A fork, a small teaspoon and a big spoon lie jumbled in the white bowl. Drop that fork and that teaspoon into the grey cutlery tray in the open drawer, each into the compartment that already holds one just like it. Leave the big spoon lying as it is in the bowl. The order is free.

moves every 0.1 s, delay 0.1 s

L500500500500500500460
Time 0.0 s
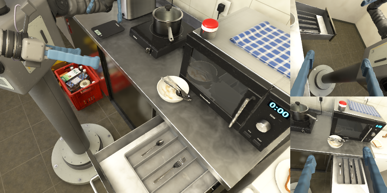C551 R453594366575554538562464430124e391614279 L447614457486557419410459487124e429645550

L505502497501499498460
L512505493503497496460
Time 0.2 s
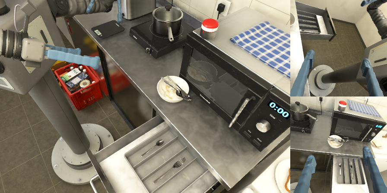C551 R453594366575554538562464430124e391614279 L447614456486557419410459487124e429645550

L523510487506494493500
L533514481509492490460
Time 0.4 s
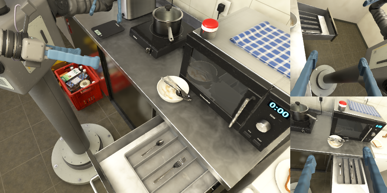C551 R453594366575554538562464430124e391614279 L450615455488559420409461485095e429644550

L542520476511490488460e512464506
L550524472511490487460e519467499
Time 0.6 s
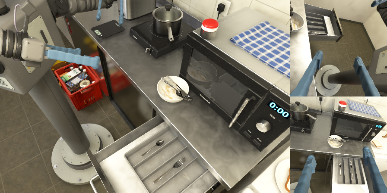C551 R453594366575554538562464430124e391614279 L455618452495564423408467479082e430639552

L554529471510490487460e525481489
L556531471508492489467
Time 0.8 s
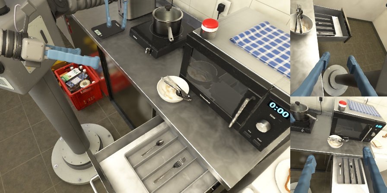C551 R453594366575554538562464430124e391614279 L463622448504569428407475472036e433633552

L556532471506493491500
L556533471505495493500
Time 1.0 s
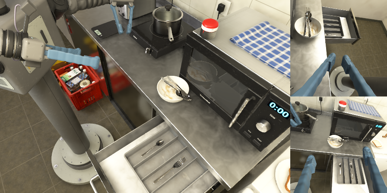C551 R453594366575554538562464430124e391614279 L473627443511572431407482467014e437631550

L556534471504495494500
L555535471504496495500
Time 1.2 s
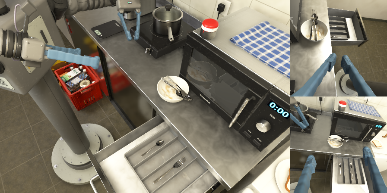C551 R453594366575554538562464430124e391614279 L482633439515573434408486464014e443632545

L554536472504496495500
L554536472503496495500
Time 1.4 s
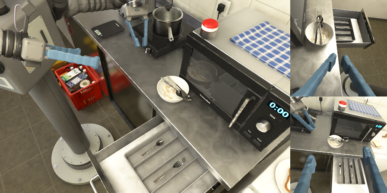C551 R453594366575554538562464430124e391614279 L491638434518574436408489462014e447635540

L555536472503497495500e521518465
L555536472503497495500e520518464
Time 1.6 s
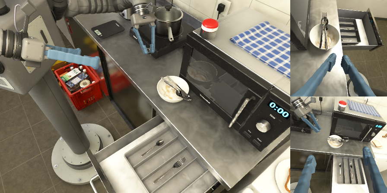C551 R453594366575554538562464430124e391614279 L500644430521575437409492460014e451637535

L552534473503497496500e519516464
L547532476503497496500
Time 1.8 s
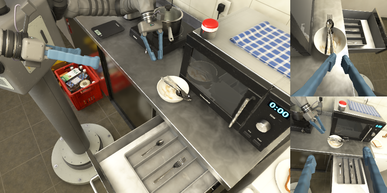C551 R453594366575554538562464430124e391614279 L509650425524576439409495459014e455640529

L539526480503497496500
L529519485
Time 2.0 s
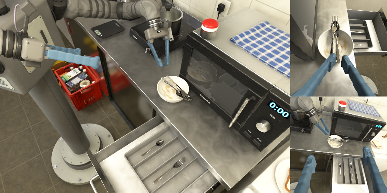C551 R453594366575554538562464430124e391614279 L517655422526576441410497458014e458642524

L518512490501498498500
L509506495
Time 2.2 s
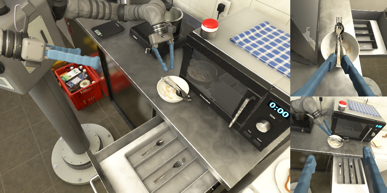C551 R453594366575554538562464430124e391614279 L522658419527577442410499457014e460643520

hold
hold
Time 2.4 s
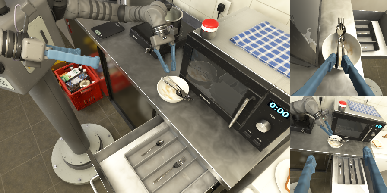C551 R453594366575554538562464430124e391614279 L523659419528577442410500456014e460644518

hold
L500501500
L501508499
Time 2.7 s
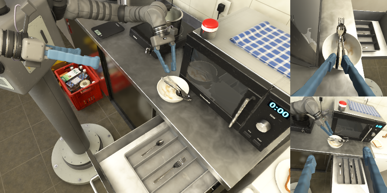C551 R453594366575554538562464430124e391614279 L523659419528577442410500456014e460644518

L501515497
L502521495
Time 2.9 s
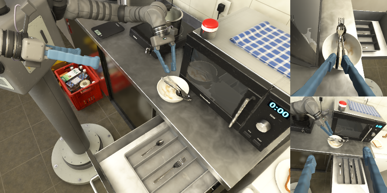C551 R453594366575554538562464430124e391614279 L523660419529577442410500456014e460644518

L503523494
L504521494
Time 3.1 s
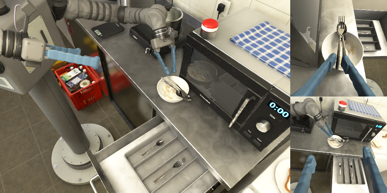C551 R453594366575554538562464430124e391614279 L523663418528577442410500456014e460646518

L505518494
L507513492
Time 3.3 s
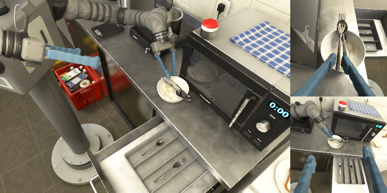C551 R453594366575554538562464430124e391614279 L524667417528577442410500456014e459647517

L509508489
L511503485
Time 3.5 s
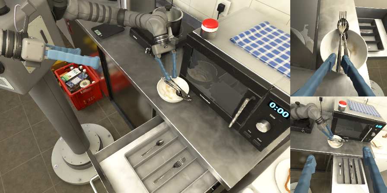C551 R453594366575554538562464430124e391614279 L525669416528577442410500456014e459649516

L513500483
L513499482
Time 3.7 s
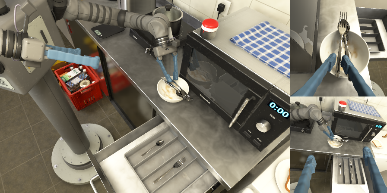C551 R453594366575554538562464430124e391614279 L527670414528577442410500456014e460649513

L511499483
L508500487
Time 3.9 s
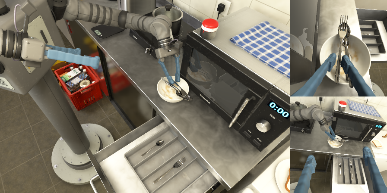C551 R453594366575554538562464430124e391614279 L529670411528577442410500456014e462648510

L505500492
L503499496
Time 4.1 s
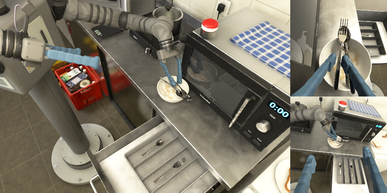C551 R453594366575554538562464430124e391614279 L531670408528577442410500456014e463648507

hold
L501500499
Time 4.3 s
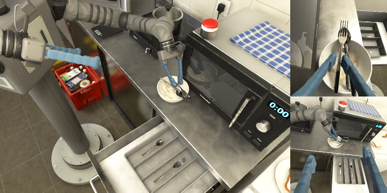C551 R453594366575554538562464430124e391614279 L531670407528577442410500456014e464648507

hold
L500500500500500500486
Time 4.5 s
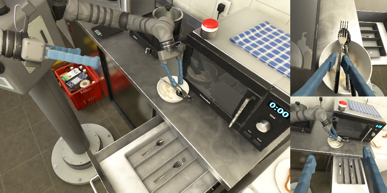C551 R453594366575554538562464430124e391614279 L531670407528577442410500456014e464648506

hold
hold
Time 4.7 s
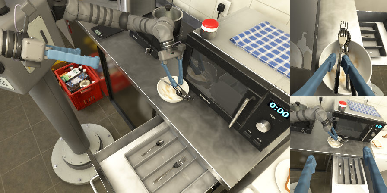C551 R453594366575554538562464430124e391614279 L531670407528577442410500456014e464648506

hold
hold
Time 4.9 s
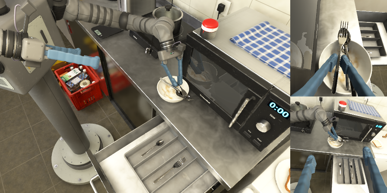C551 R453594366575554538562464430124e391614279 L531670407528577442410500456007e464648506

hold
L500498500
L500494500
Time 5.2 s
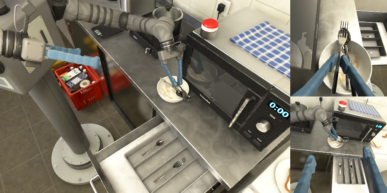C551 R453594366575554538562464430124e391614279 L531670407528577442410500456007e464648506

L499486500
L498478499e504492498
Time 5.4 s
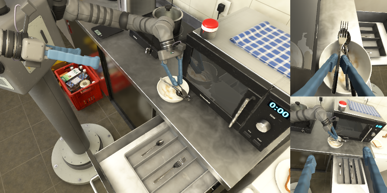C551 R453594366575554538562464430124e391614279 L531669407528577442410500456007e464648506

L496472498
L494468497
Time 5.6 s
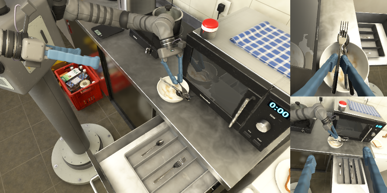C551 R453594366575554538562464430124e391614279 L531665407528577442410500456007e465646506

L493473497
L495483498
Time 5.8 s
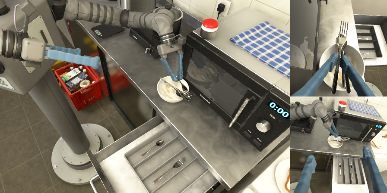C551 R453594366575554538562464430124e391614279 L530660406529577442410500456007e466644506

hold
hold
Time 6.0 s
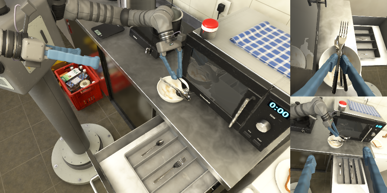C551 R453594366575554538562464430124e391614279 L529657406529577443410500456007e467642506

hold
hold
L498500493499497501500
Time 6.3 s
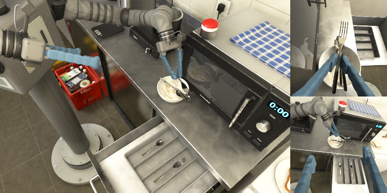C551 R453594366575554538562464430124e391614279 L529657406528577442410500456007e467642506

L495500486497493503500
L491501475495488505500
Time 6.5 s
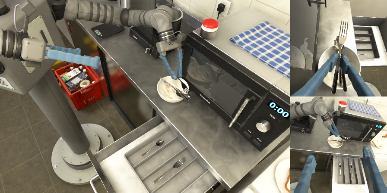C551 R453594366575554538562464430124e391614279 L529657405529576442411499454007e467642505

L488501468493485507500
L486501461492482508500
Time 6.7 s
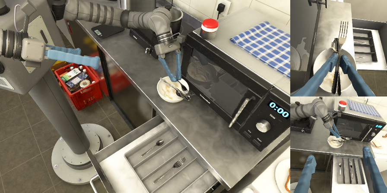C551 R453594366575554538562464430124e391614279 L527657401531576442415495448007e467643503

L485501458491481509500
L485501457491480509500e504505472
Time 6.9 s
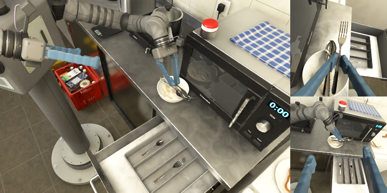C551 R453594366575554538562464430124e391614279 L525657394533575442421488440007e467645499

L485502457491480509500e506498475
L485502457491479509500e507491476
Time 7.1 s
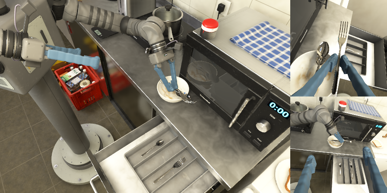C551 R453594366575554538562464430124e391614279 L523658389535574442427483434007e468647494

L484504457490479510500e507490475
L485505458490479510500e507489474
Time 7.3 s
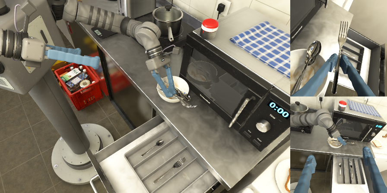C551 R453594366575554538562464430124e391614279 L521658380539572443439474425007e469646490

L485508458490480510500e506489472
L486510459491480509500e506489471
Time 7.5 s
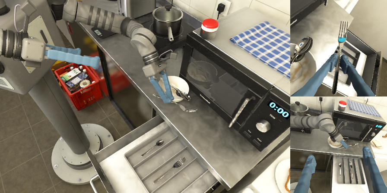C551 R453594366575554538562464430124e391614279 L518659373542571444450467420007e470644486

L486513459491480509500e505489469
L485519456491479510500e503488464
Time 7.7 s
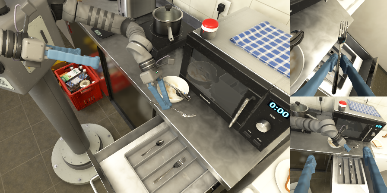C551 R453594366575554538562464430124e391614279 L516661366544571445461460417007e472642481

L484524451490479510500e503485458
L482531447490479510500e502480454
